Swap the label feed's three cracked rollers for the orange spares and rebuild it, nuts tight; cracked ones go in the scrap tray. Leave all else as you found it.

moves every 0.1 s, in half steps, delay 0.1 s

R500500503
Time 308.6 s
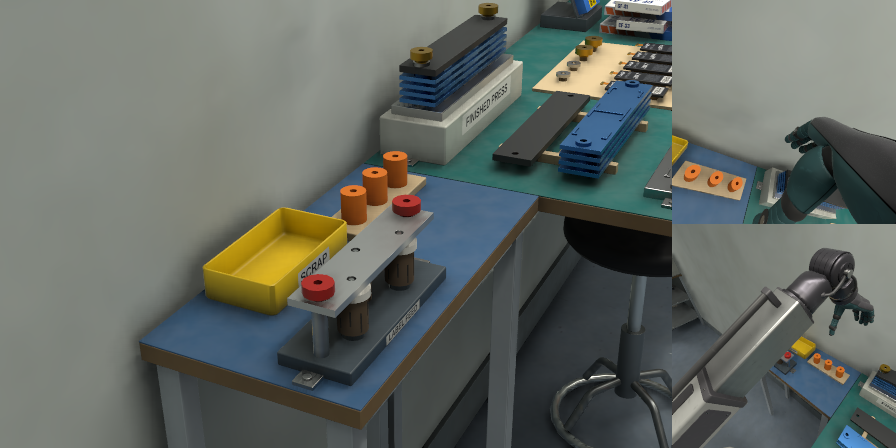C526 R520563549500600500430500572093t515490622i521603619m504605623r487605619l472601598e558527519

hold
Ri501500500r500493502l500498501
Ri502500500m501500500r500464501l501481507
Rm502500500r501442485l504457503
Rm502500500r503440464l509440482
Ri501500500r504463462l509453467
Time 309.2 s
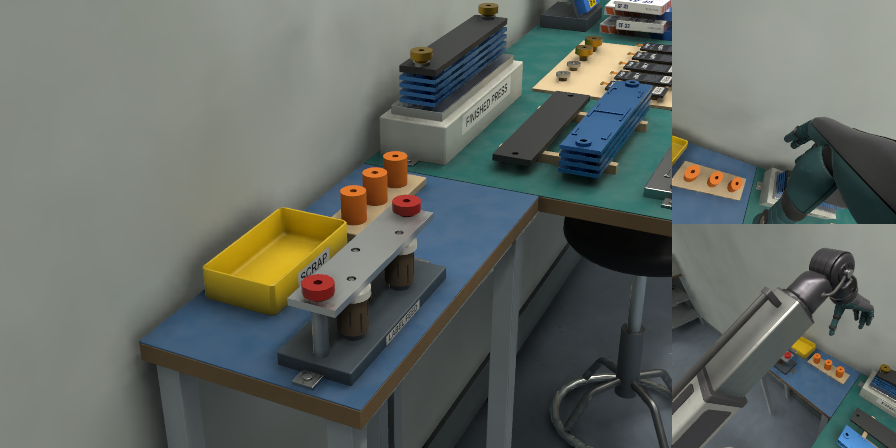C526 R520563549500600500430500572093t515490622i523603619m505605623r487556614l474569605e558527519

Rr503485473
Rr501497492l502495488
Rr500499497l502499498
Rr500499498l501499498 B496498500
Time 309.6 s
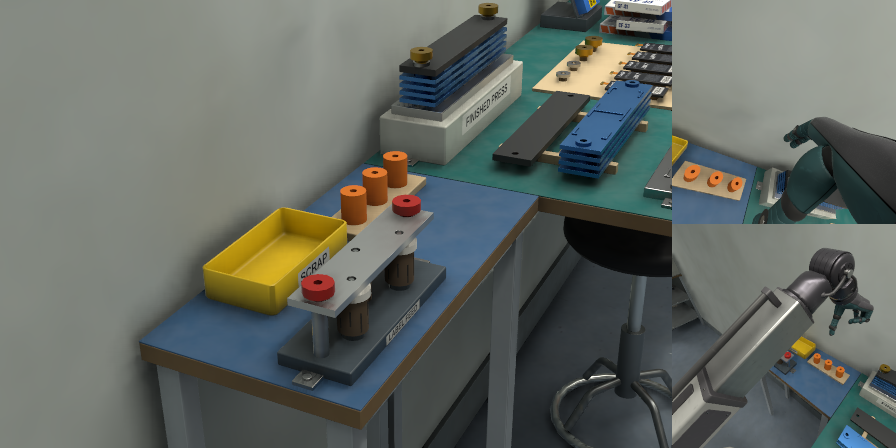C526 R520563549500600500430500572093t515490622i524603619m506605623r491532582l481533574e558527519

B487493500
Rr500500498l501500497 B479489500
R507496499l501500498 B480490500
Rr500500499
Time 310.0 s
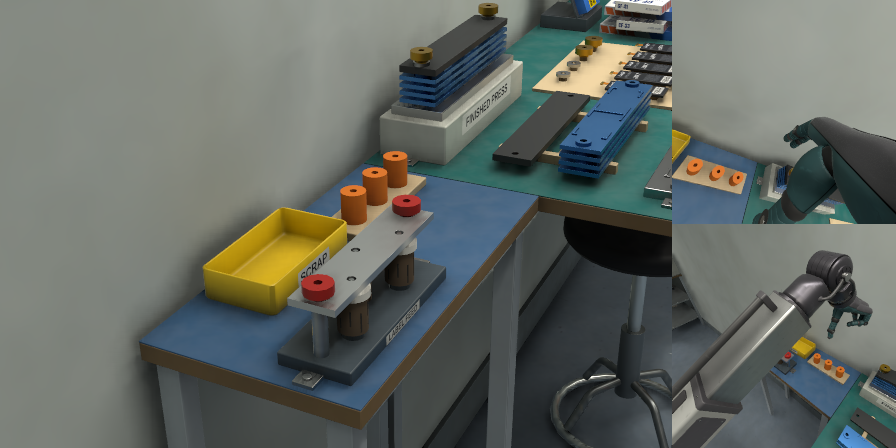C526 R529563547500600500430500572093t515490622i524603619m506605623r491531580l482533571e566527516

Rr500500498
hold
Rr500500499
hold
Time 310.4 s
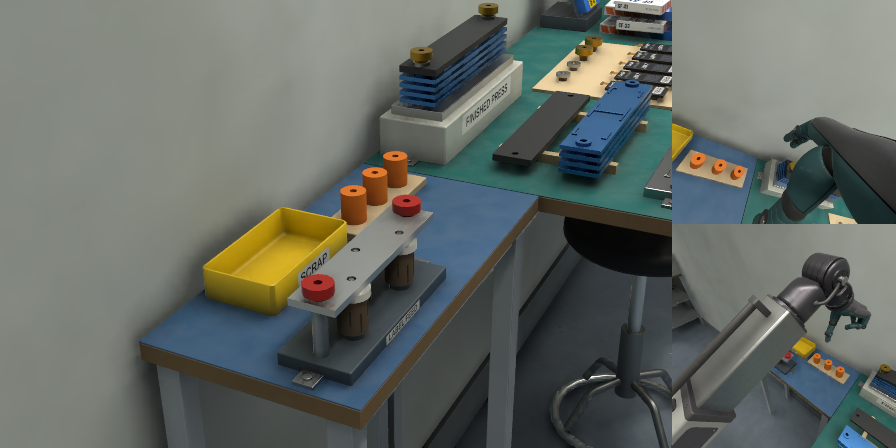C526 R528564547500600500430500572093t515490622i524603619m506605623r491531578l482532570e566527516

hold
hold
R499502499
R495508483500496500500t500504500i500497501m500496500
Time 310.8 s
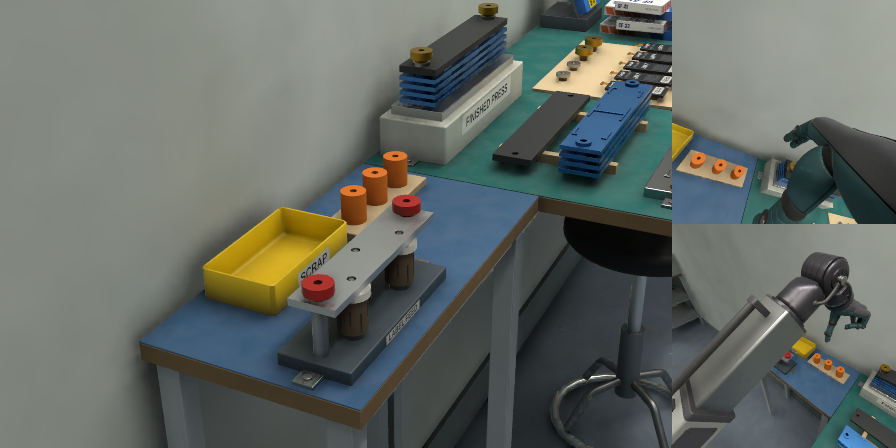C526 R528563546500600500430500572093t515490622i524603619m506605623r491531578l482532570e566527516

R489514464500494500500t500507500i500494502m500493500
R482524441500490500500t500510500i500491503m500490500
R477530424500486500500t500511500i500492502m500489500
R474534416500484500500t500511500i500491502m500489500
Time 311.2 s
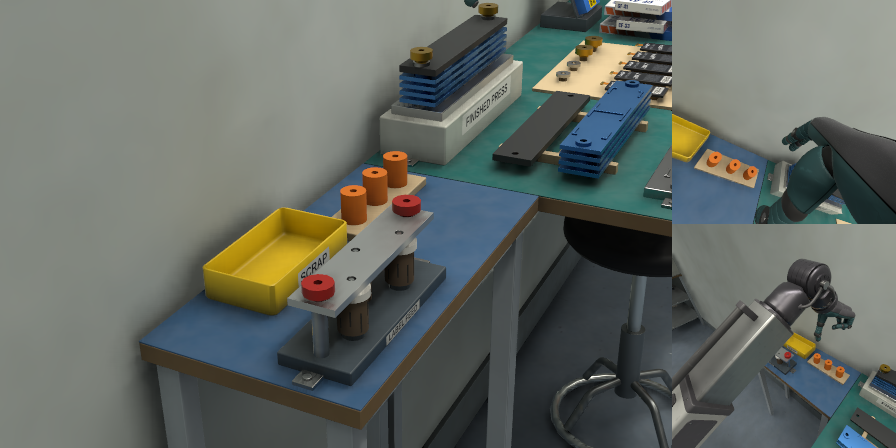C526 R524568534500600501425500566079t515501622i524594622m506594623r491531578l482532570e565532505

R472534412497484500500t500511500i500491501m500489500
R472534412497484500500t500510500i500490501m500489500
R474536414500484500500t500507500i500490500m500490500
R476544419500486500500t500505500i500496500m500495500
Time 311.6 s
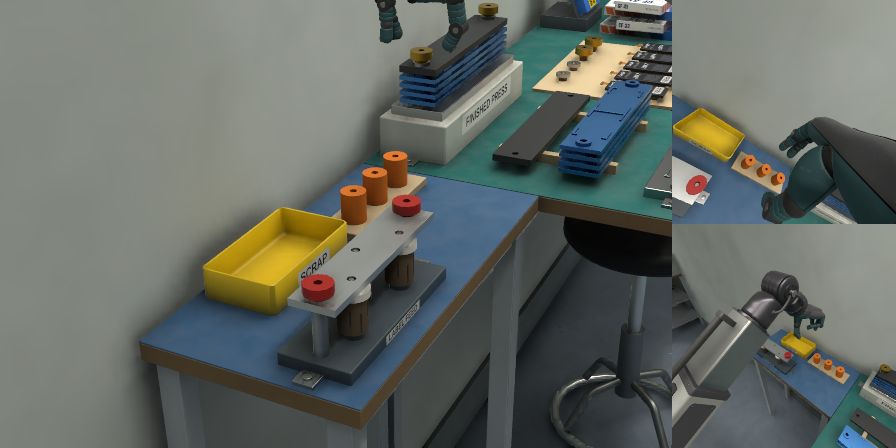C526 R518576514500600501417500556054t515513622i524582623m506581623r491531578l482532570e562539490

R479552428499486501500t500505500i500497500m500497500
R482564444497488500500t500499500
R487574458497492500500t501511498i499490500m500490498r500499497l501500499
R493578477t500498500i500501500m500499500r500500499l500500501
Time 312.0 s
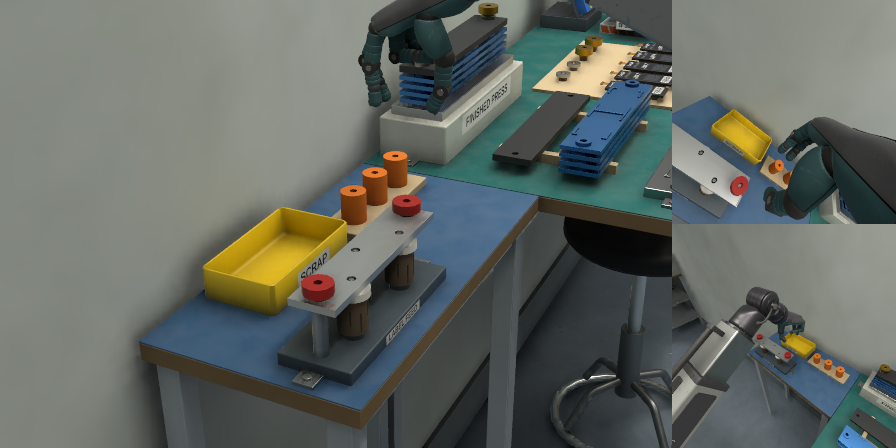C526 R514591500500600500413500549044t515518622i524577623m506576623r491531578l482532570e560551480

R496572490500498500500t499500500i500499500l500500501
R500554497i500502500
R501536501
R501520504
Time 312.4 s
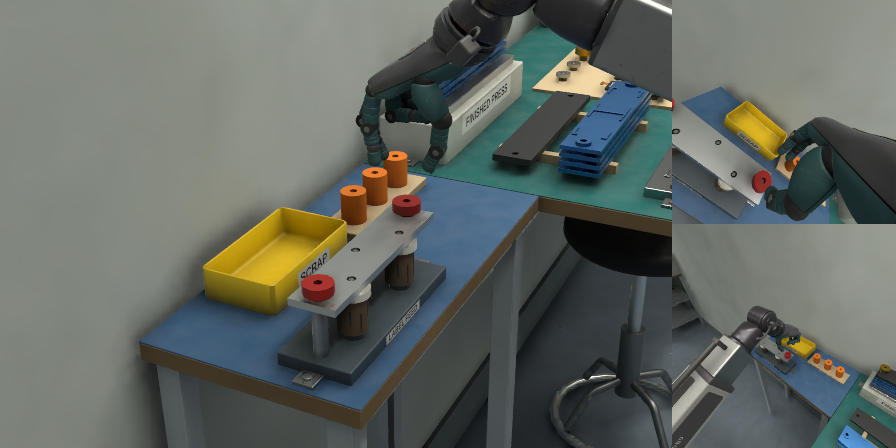C526 R513604498501600500412500548044t515518622i523577623m506577623r491531578l481532571e561562479

R501508504
R501504501
hold
R500500503
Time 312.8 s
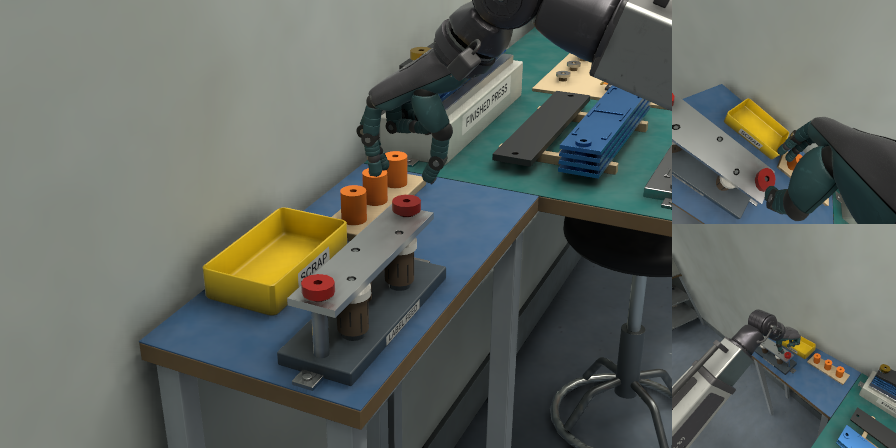C526 R513605498500600500412500548044t515518622i523577623m506577623r491531578l481532571e561563479

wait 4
R501500504
hold
hold
hold
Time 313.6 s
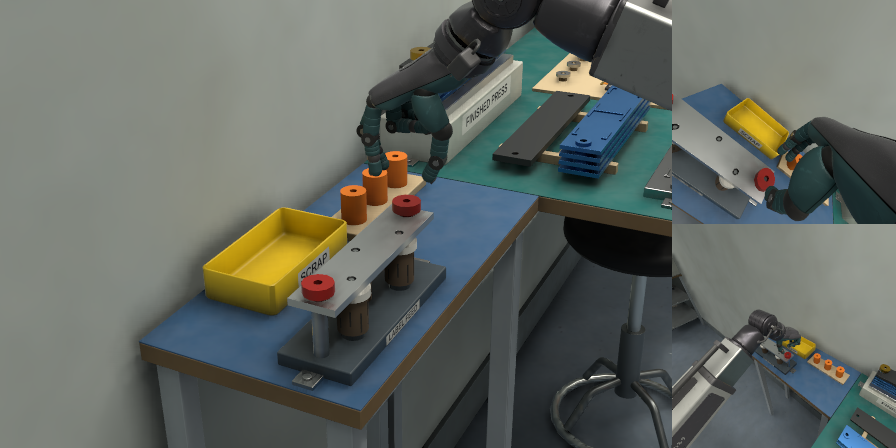C526 R514605499500600500412500548044t515518622i523577623m506577623r491531578l481532571e561563479

R505520503499516501500
R508540503499530501500
R504546502501536501500
R501540501501540501500
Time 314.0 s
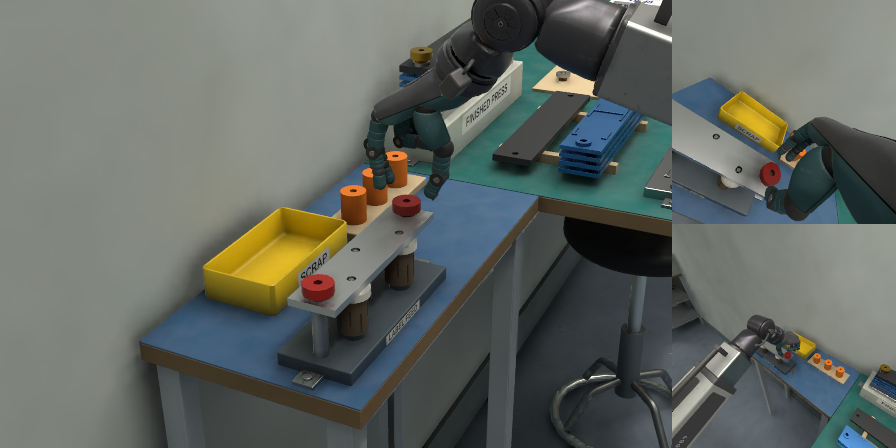C526 R514612499499600500423500564044t515518622i523577623m506577623r491531578l481532571e560569475

R501524501500552500500
R501506501499566499500
R500500503499574499500
R499500501501576499500
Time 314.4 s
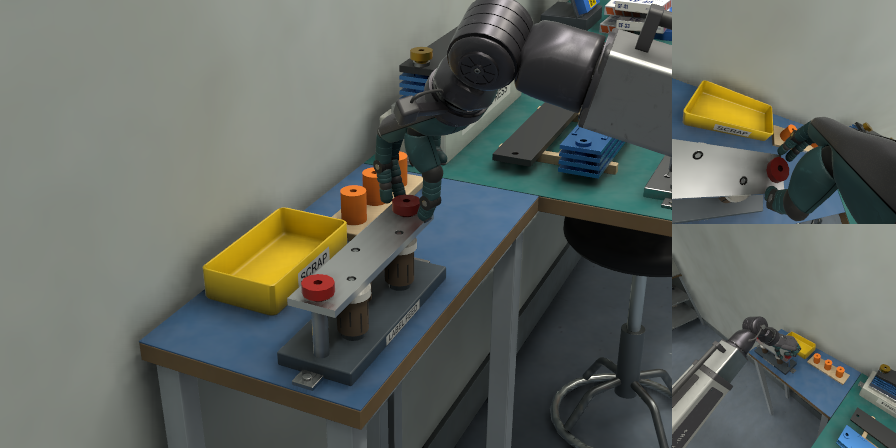C526 R515615499499600500468500595044t515518622i523577623m506577623r491531578l481532571e552571468

R499500501501576499500
R500500503500570500500
R500498503500542500500
R499498501500514497500
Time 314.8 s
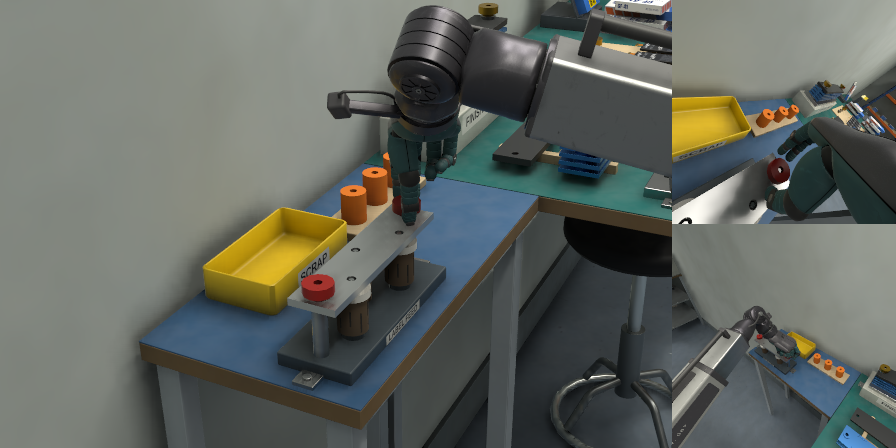C526 R515615499499600501509499600044t515518622i523577623m506577623r491531578l481532571e540571465

hold
hold
Rt500503500i500497500m500498500
Rt500506500i500493500m500494500
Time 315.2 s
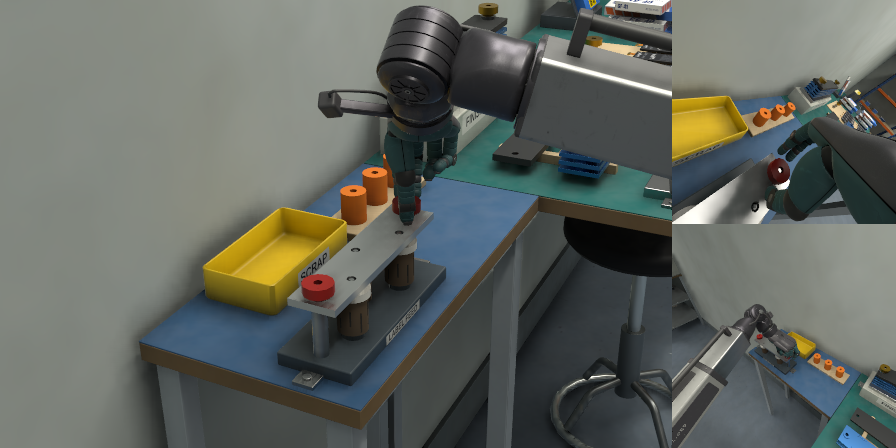C526 R514615499500600501509499600043t515518622i523577623m506576623r491531578l481532571e539571465

Rt500509500i500493500m500491500
Rt500505500i500492500m500495500
Rt500504500m500495500
Rt501503499i500496499m500498499l501500500
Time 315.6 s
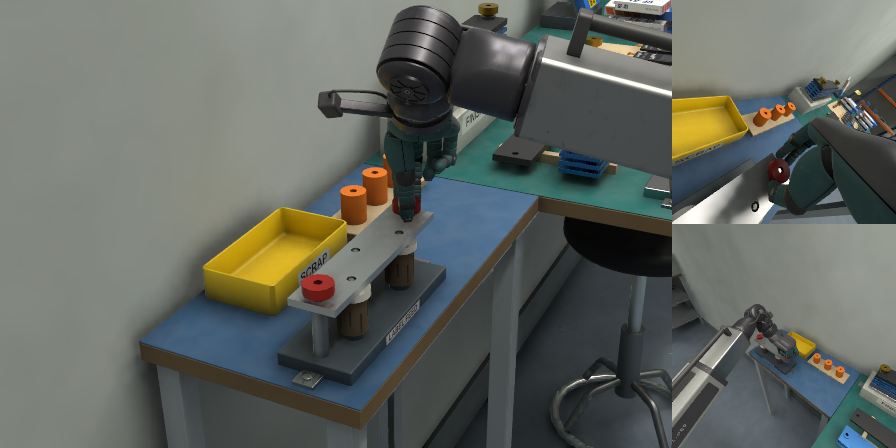C526 R514615499500600501509499600028t515525622i523568623m506568623r491531578l481532571e539571465

Rt502517495i499491498m500491497r500499497l501500498
Rt503528489i498485496m500487494r500499496l502499496
R503500503499494501500t503528489i498485496m500487495r500499496
R501500504499458501500t503528489i498484496m499486495r500499496l502499496
R500500503500420500500r500499496l502499496
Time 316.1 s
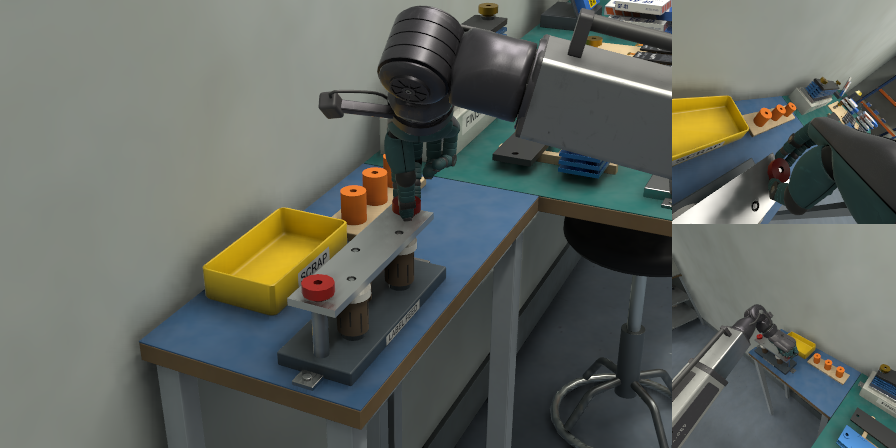C526 R514615499500600500494500600023t515527622i523565623m506565622r492530574l483531566e543571465

R503500503500404500500i498485496m500487495r500499496l501499496
R503500503500400500500t502523491i498488497m501490496r500499496l501499496
R503500503499400501500t500518494i499490498m500493498r500499496l501500497
R503500503499406501500t499514495i499492498m500494498r500499496l501500497
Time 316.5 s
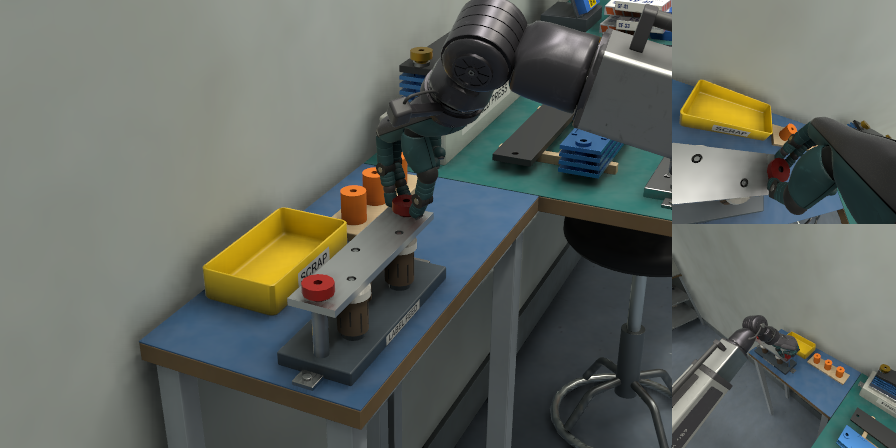C526 R514615499501600500435500576023t517528622i524566623m506565622r492529570l484530561e559571474

R501500504500442503500t498511497i499493499m500495499r500499496
R501500504500480503500t498508498i499494499m500496499r500500496l500501499
Rt498508498m500497499r500500496l500501499
Rt497507498i499495499
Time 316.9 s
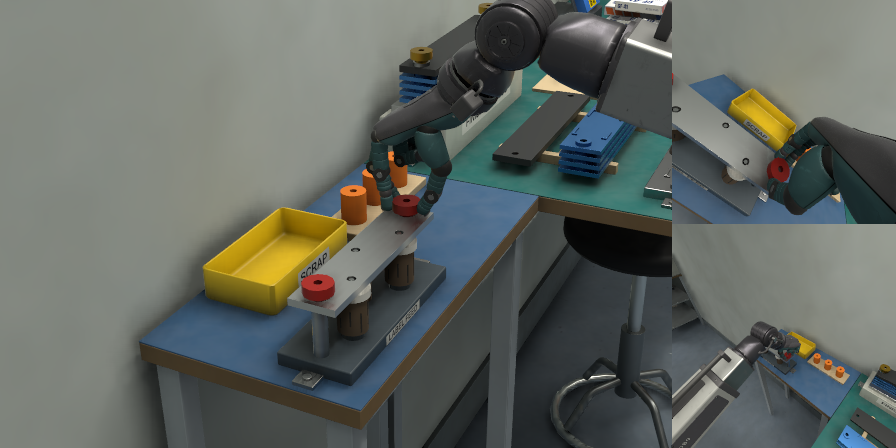C526 R514615499499600500413499548024t516527622i524566623m506566623r492528567l483530558e563572479

Rt498505499i499496499m500498499r500500498
Rt499502500i500499500m500499500r500500501
Rt500499500i500500501m500500501
Rm500501500
R500500503i500501500
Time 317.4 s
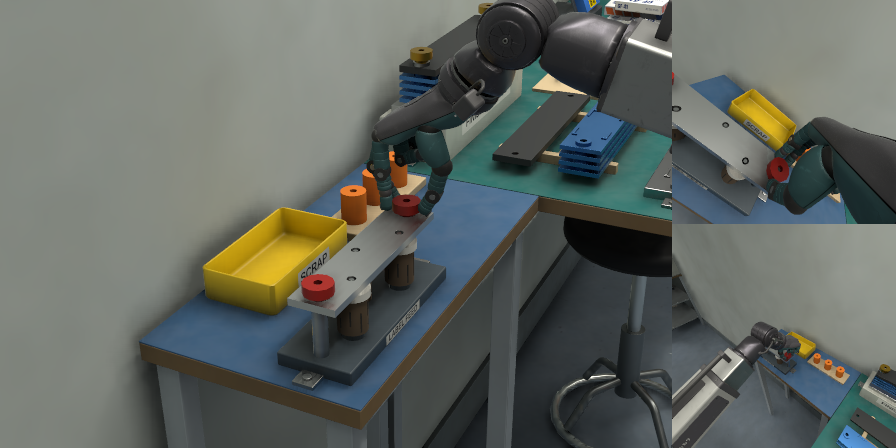C526 R515615499499600500413499549027t517525622i525568624m506567623r492528567l483531557e563572479

R493502507t500499500m500501500
R485502513t500497500i500503500m500503500
R486500529t499494500i499508500m500507500r500500503l500500502
R489500542t498495499i499509499m500509500r499501506l499500505
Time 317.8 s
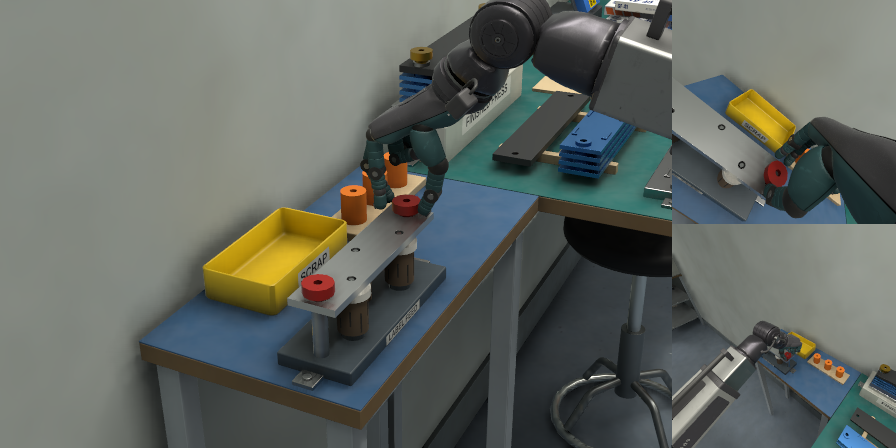C526 R512615501500600500413500549041t517515623i524572624m506571623r492528567l483531558e560571482

R481502541i499506499l499501509
R467502529t498503499i500502499r499502507l499501510
R460500506t499504499r500502505
R463498485t502504499
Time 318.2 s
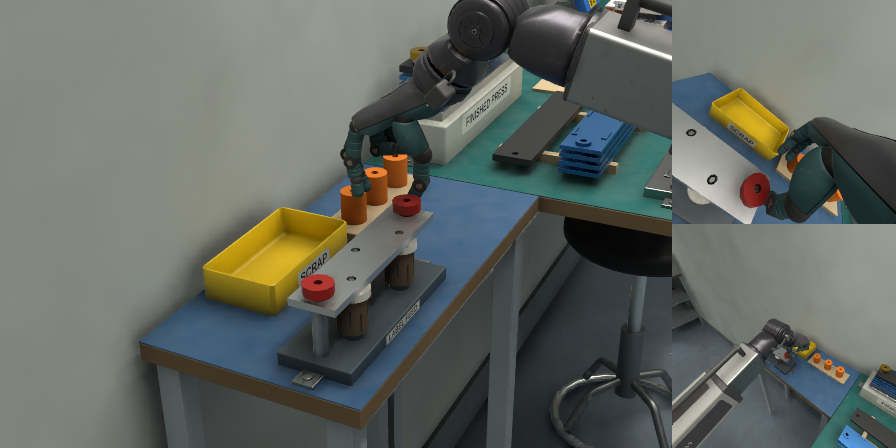C526 R506615507500600500412500548047t510515622i524577623m506577623r491530576l482531568e554571487

R476498467r500501501l500501502
R494500457t509500500l500501502
R517500458t510494502
R535502474t509488503
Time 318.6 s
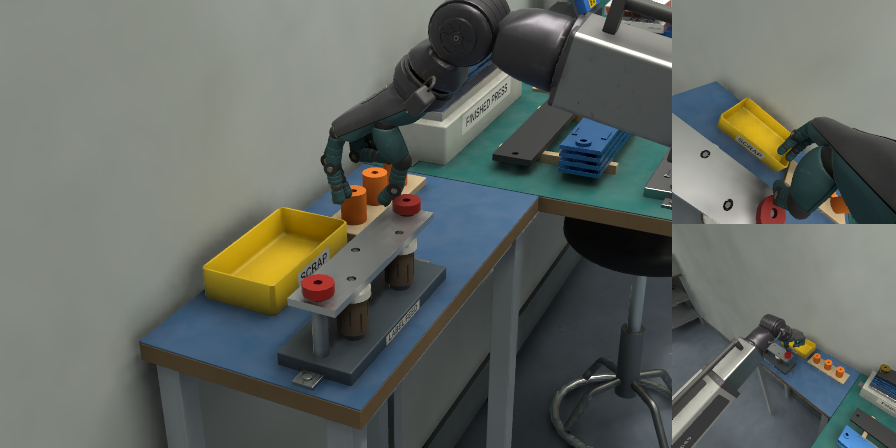C526 R504614499500600500412500548033t516529619i524577623m506577623r491531578l482532570e553571480

R546504497t504484504
R543502518t498484503
R526500536t495488501
R506500546t493495500
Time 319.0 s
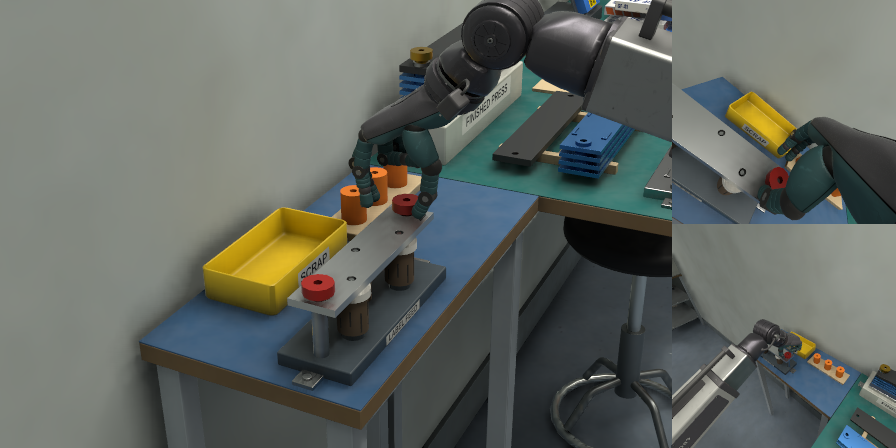C526 R512615502499600500413499549051t520511623i524577623m506577623r491532578l482532570e560571482

R484500539t495503500
R469500525t497506500
R460500503t499508499
R463500485t501508499
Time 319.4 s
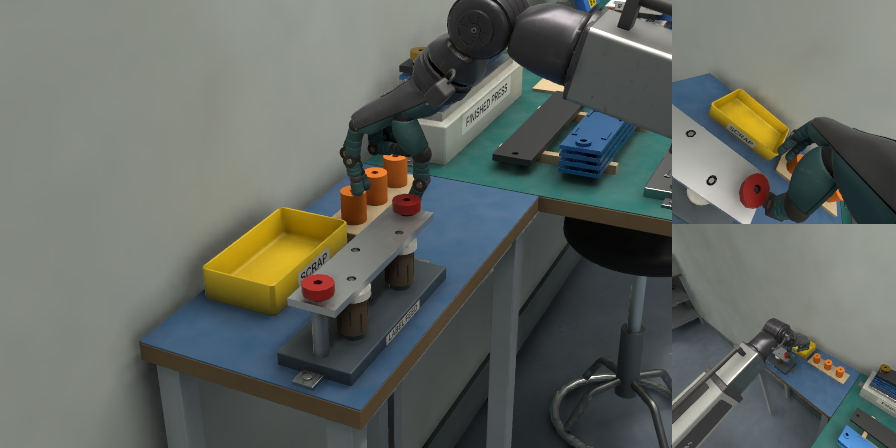C526 R506615507500600500412500548050t510513622i524577623m506577623r491532578l482532570e554571486

R476498467t505507499
R497500457t509504500
R518500460t509497501
R535502474t508491503
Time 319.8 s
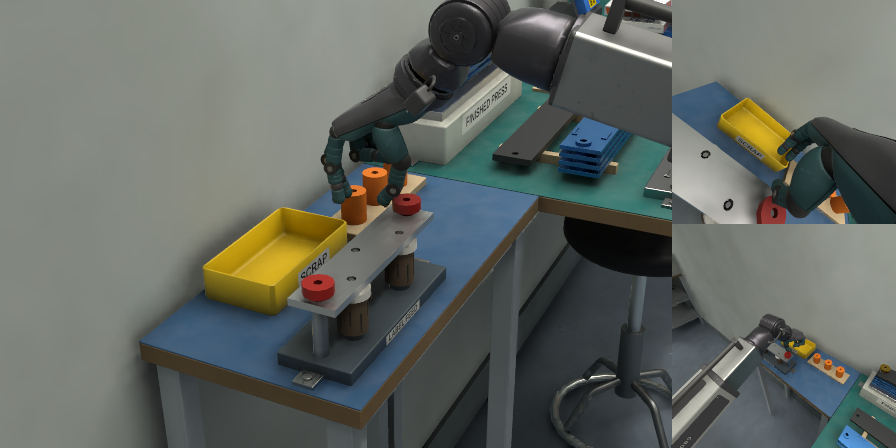C526 R504614499499600500412500548033t516529619i524577623m506577623r491532578l482532570e553571480

R543502497t503487503
R543502518t498485503
R529502536t494487501
R509500546t491493500
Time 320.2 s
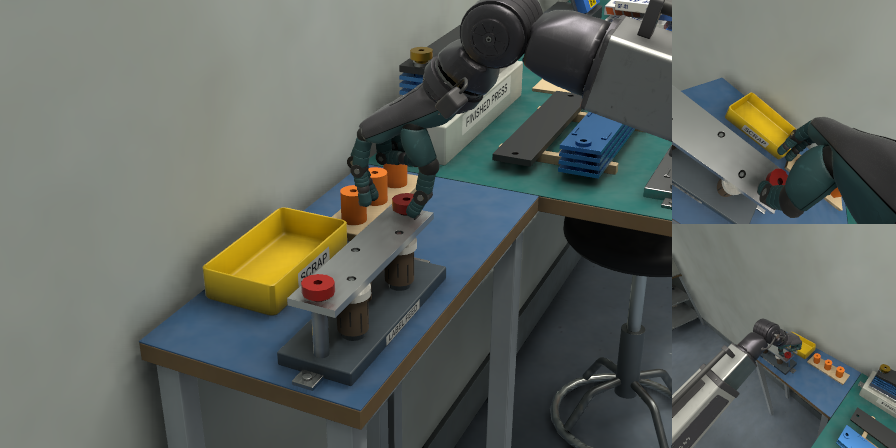C526 R512614501499600500413499549050t523512623i524577623m506577623r491532578l482532570e560571481

R485500540t490500500
R469500528t492504499
R460500506t495506499
R463500485t500506499
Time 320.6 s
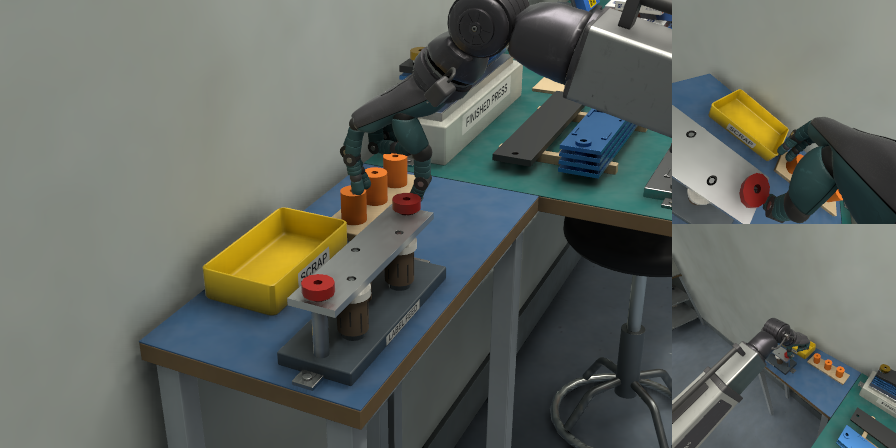C526 R505614506500600500412500548049t508513622i524577623m506577623r491532578l482532570e554571486

R478500469t502505499
R497500460t507503500
R518500460t510498501
R535502474t510491503
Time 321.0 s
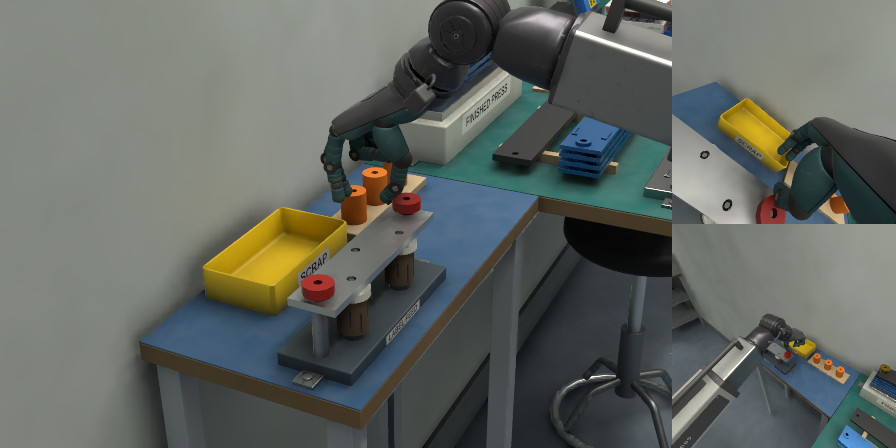C526 R505614499499600500412500548031t515531619i524577623m506577623r491532578l482532570e553570480

R544502495t507485504
R546504518t500481504
R530504537t495484502
R509502546t491490500
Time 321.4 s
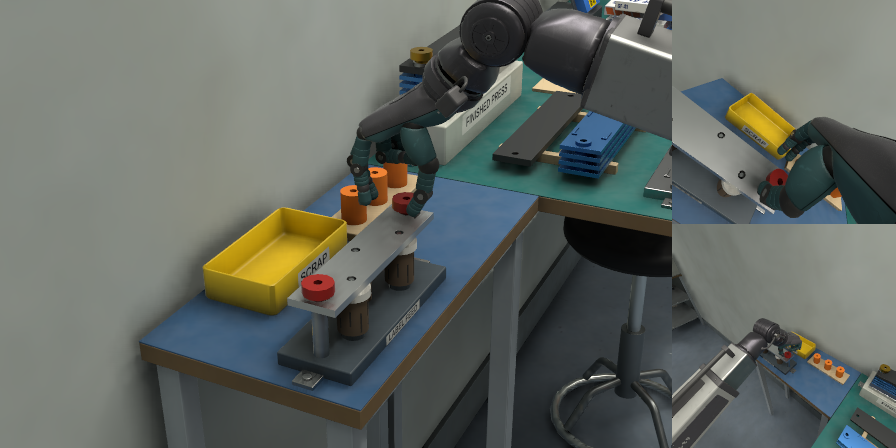C526 R512614501499600500413499549051t523511623i524577623m506577623r491532578l482532570e560571481

R485500540t491498500
R470500527t494502499
R461500505t497505499
R462500488t500507499
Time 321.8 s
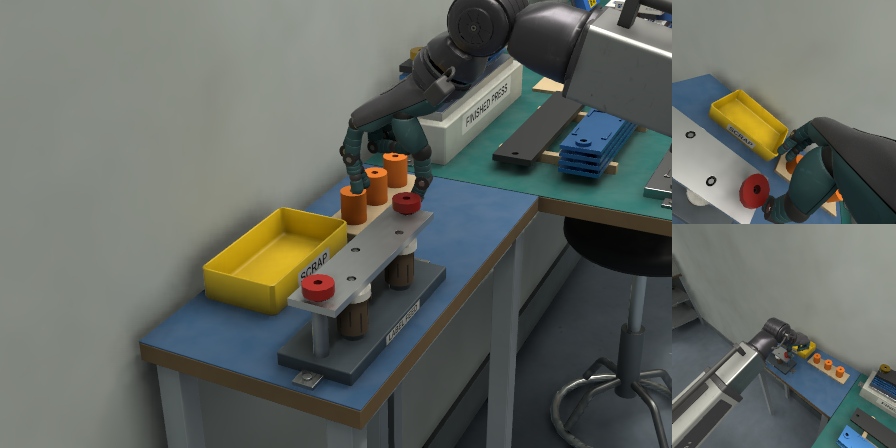C526 R506614507500600500412500548052t509510622i524577623m506577623r491532578l482532570e554571487

R478500487t504507499
Rt508506499
R500500497t508504499
Rt508502500
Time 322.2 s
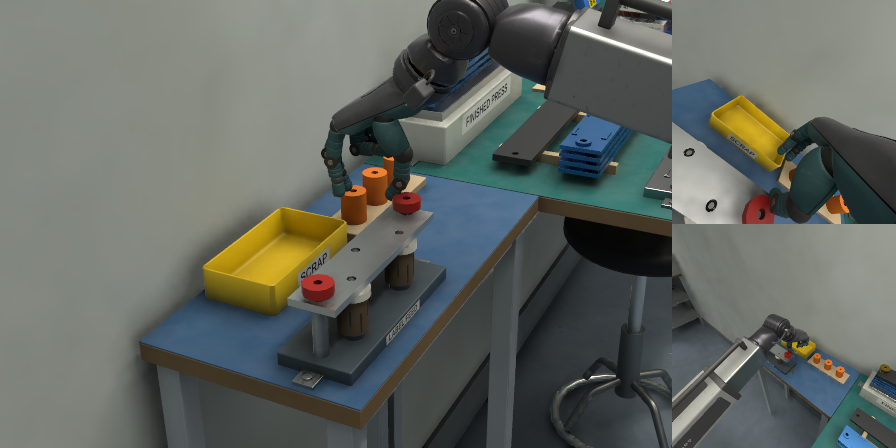C526 R503614505500600500412500548042t512520620i524577623m506577623r491532578l482532570e551571485

Rt507501500
R502500496t506499501
R502500482t504497501
R505500466t502496501
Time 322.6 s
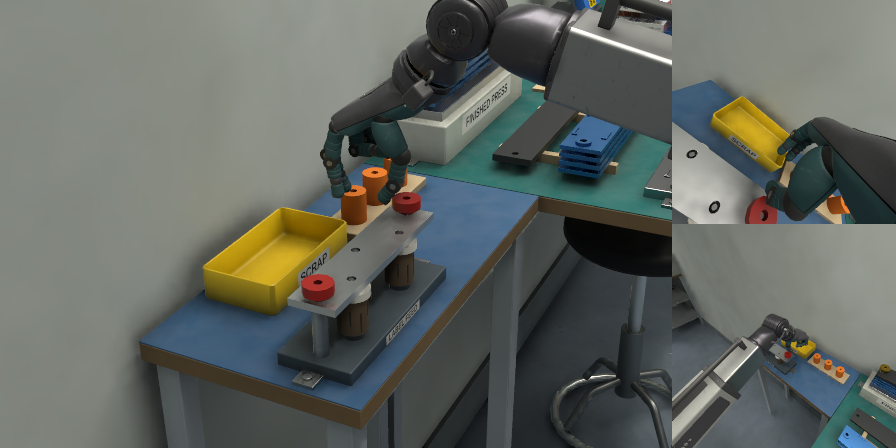C526 R503614503499600500412500548038t518524620i524577623m506577623r491532578l482532570e551570484

R520500466t501494502
R537500478t499492502
R543500500t496492502
R539500519t495493501
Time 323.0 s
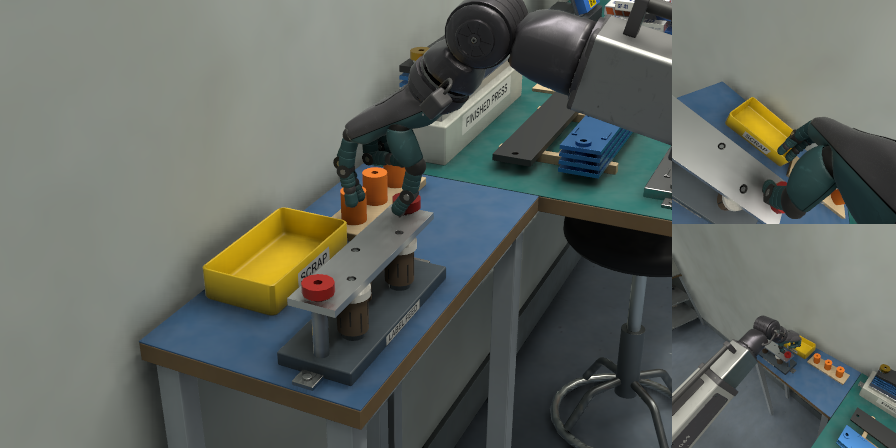C526 R510614499499600500413499549045t522517622i524577623m506577623r491532578l482532570e558571479

R525500537t493495501
R506500546t492499500
R483502542t492502499
R467502529t494504499
